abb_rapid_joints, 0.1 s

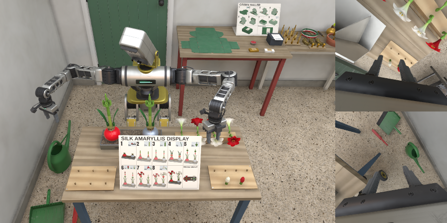R joints 112 122 -104 105 -100 98 10, 191 -585 89, 0 0 -100, -45 -89 0, 64. L joints 122 60 -113 92 99 -90 53, 481 360 225, 14 6 -99, -41 91 0, 45. Torso joints 285. Base. Camera 1368 65 1254, -73 4 -68, 3 100 3
T_ROB_R: MoveAbsJ [111.7,121.6,-103.7,104.5,-99.6,97.6,10.4], vmax, fine, tool0;
T_ROB_R: g_MoveTo 63.9;
T_ROB_L: MoveAbsJ [122.4,60.1,-112.9,91.9,98.8,-89.7,53.4], vmax, fine, tool0;
T_ROB_L: g_MoveTo 45.3;
Set_torso [285.3];
Set_base [0.0,0.0,0.0];

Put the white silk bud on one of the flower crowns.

T_ROB_L: MoveAbsJ [116.0,58.2,-114.1,83.4,95.8,-80.1,37.4], vmax, fine, tool0;
Set_base [-0.3,-0.1,0.0];
